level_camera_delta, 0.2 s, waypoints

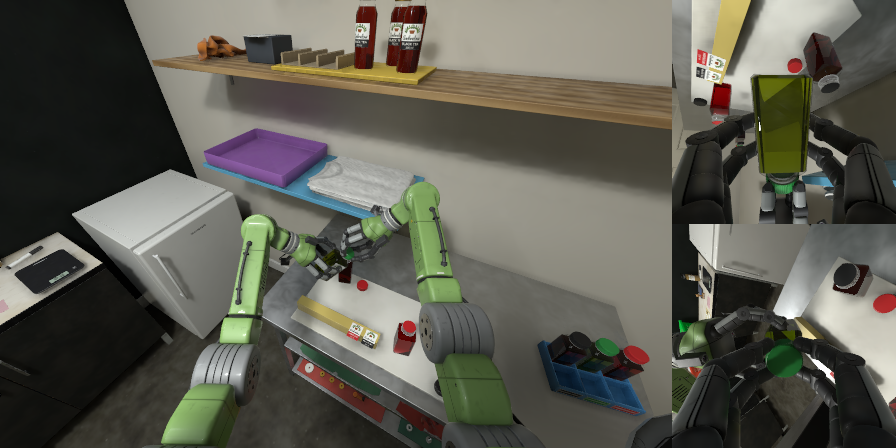R 39 535 506, -67 75 2, 74 66 11, 20, tips 18 -18 146, 18 18 146, -18 20 146, -18 -18 145. L -10 582 505, 71 68 18, -12 -13 98, 46, tips 19 28 146, 18 -34 146, -18 -33 146, -18 29 146. Base. Camera 827, 0 65 76, 100 0 0

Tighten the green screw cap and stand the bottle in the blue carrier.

R502500500500500501485t499521491i507471487m506468483r507529486 L501500500501498500486t500478492i500532490m500534489r500467487 B499499500
